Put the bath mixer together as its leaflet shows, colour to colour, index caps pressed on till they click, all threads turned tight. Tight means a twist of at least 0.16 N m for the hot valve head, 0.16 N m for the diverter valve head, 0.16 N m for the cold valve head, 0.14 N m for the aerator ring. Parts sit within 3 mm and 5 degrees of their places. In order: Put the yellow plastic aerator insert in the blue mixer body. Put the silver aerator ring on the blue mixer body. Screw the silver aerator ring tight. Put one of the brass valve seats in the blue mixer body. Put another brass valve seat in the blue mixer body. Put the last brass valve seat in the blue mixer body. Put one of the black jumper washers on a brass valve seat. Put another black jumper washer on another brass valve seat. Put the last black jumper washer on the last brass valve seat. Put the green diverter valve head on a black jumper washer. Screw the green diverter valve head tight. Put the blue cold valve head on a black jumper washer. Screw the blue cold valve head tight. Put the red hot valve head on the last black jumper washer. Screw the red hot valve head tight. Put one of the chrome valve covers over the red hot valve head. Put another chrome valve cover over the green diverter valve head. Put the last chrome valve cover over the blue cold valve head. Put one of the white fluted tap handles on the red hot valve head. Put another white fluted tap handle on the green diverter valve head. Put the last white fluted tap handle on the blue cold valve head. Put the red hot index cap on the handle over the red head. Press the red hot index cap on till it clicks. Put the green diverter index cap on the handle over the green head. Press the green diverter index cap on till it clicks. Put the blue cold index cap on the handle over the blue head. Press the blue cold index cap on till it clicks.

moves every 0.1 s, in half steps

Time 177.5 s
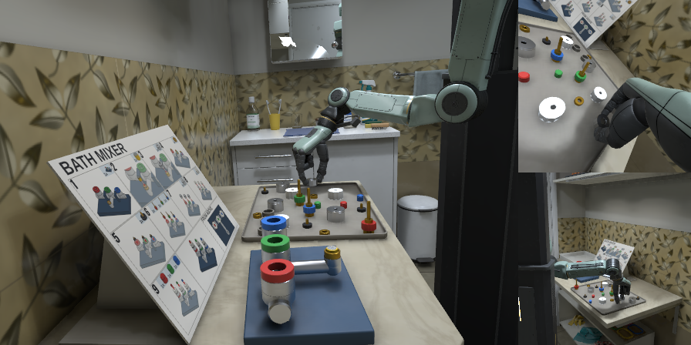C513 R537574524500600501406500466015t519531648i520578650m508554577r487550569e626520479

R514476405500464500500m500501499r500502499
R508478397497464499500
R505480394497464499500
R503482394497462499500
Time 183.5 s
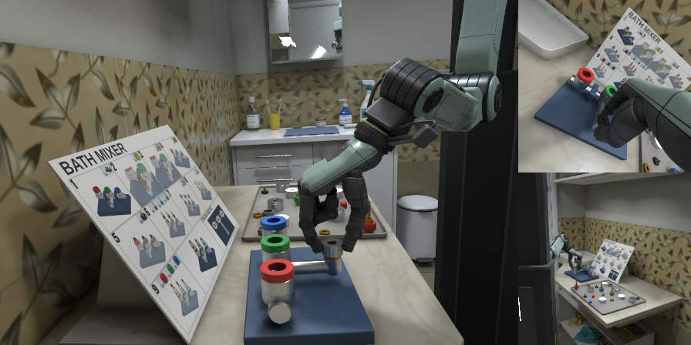C513 R524564384500600499401500516015t520532648i520578650m508554576r487552568e613516449

R502502499502572499500t502511498i502487497
R502502499502576499500t502514497i502485496
R504502498501578497500
R504502498501580497500t502513497
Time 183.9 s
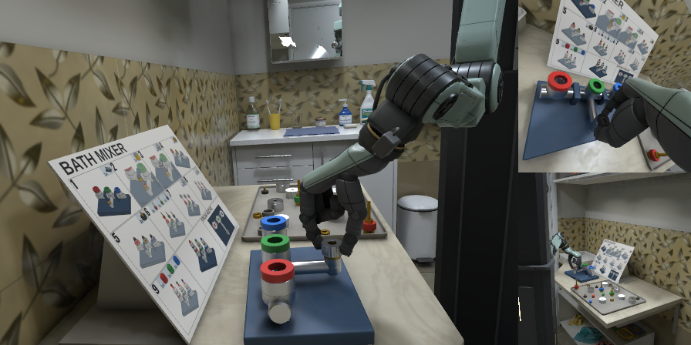C513 R525564384500600499426500568015t520532648i520579650m508554576r487552568e606510436

R502502499502580499500t502512497i502486496
R502502499502560499500t501506499i501493499
R502502499501530497500t500501500i500501500
R502502499501488497500t500499500
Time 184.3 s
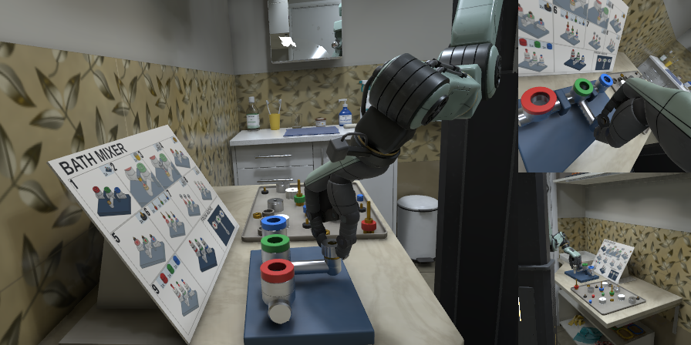C513 R525564384499600499453500588017t520531649i520580651m508554576r487552568e597503426

R502502499501446497500
R502502499501424497500t500499500i500500499
R500500500500418500500t500498500i500501500
R500500500498418501500t500495500i499504500m500500501r500499501
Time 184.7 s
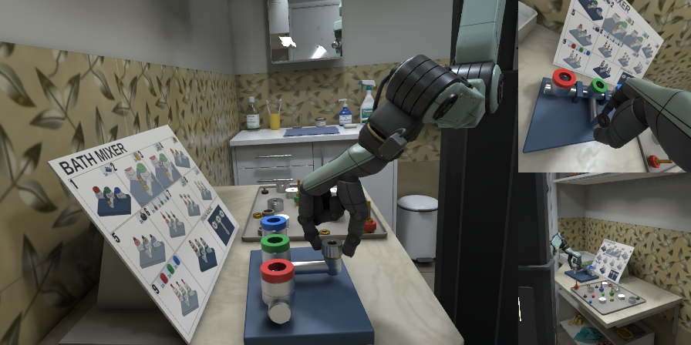C513 R525564384501600500413501549020t520530649i520582650m508555576r487552568e606511437

R500500500498422501500i499506500m500499506r500498505
R500500500499426503500i500504500m500498509r500499506
R500500500499430503500i500501500m500498509r500499507
R500500500500434500500r500499506
